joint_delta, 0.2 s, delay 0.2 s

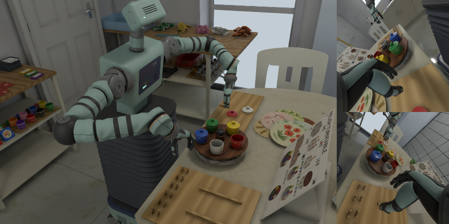R joints 26 90 -14 122 123 -66 -7, 419 -286 941, 0 0 -100, 51 86 0, 52, tips 13 7 105, 20 72 105, 5 72 105. L joints 41 76 -39 121 109 -62 -9, 420 210 865, 0 0 -100, -32 95 0, 28, tips 13 -19 104, 20 -60 106, 6 -60 105. Torso joints 203. Base. Camera 819 -1021 1637, -44 72 -53, 87 48 -7

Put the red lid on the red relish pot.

R501500499499500499501499t500500500i500500500m500500500 L389534540414555553323501t500501500i500500500m500500500
